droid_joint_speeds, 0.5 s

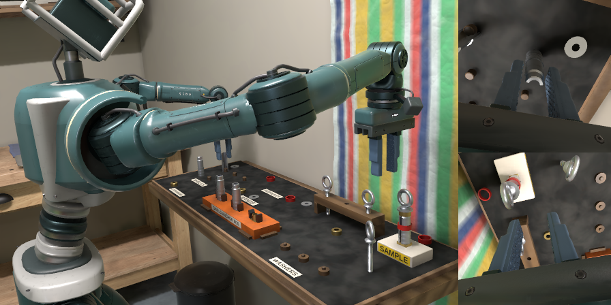R joints 113 57 -106 77 -79 97 -70, 509 -400 202, -1 0 -100, -100 1 1, 30. L joints 95 51 -104 76 -84 81 -66, 540 350 70, 0 0 -100, 100 0 0, 27. Torso joints 383. Base. Camera -151 -1025 484, 44 86 -25, 88 -48 -8

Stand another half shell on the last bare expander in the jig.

[0.00, 0.00, 0.00, 0.00, 0.00, 0.00, 0.00, 0.73, 0.05, 0.00, 0.02, 0.02, 0.01, 0.07, 0.01, 0.84, 0.000, 0.000, 0.000, 0.000]
